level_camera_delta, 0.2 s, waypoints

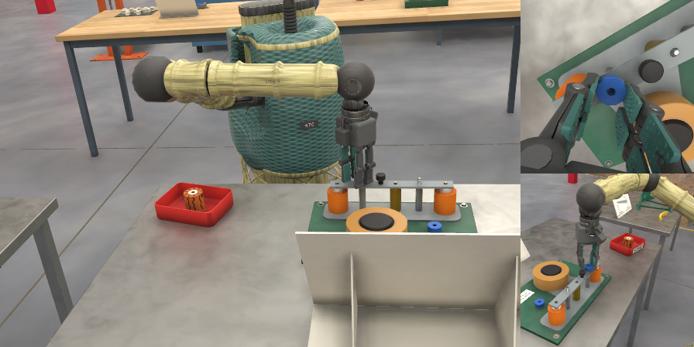R 165 649 1258, 0 100 0, 55 0 -83, 31. Camera 754, -4 44 90, 100 10 0

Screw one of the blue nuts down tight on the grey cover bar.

R498499507500552500492
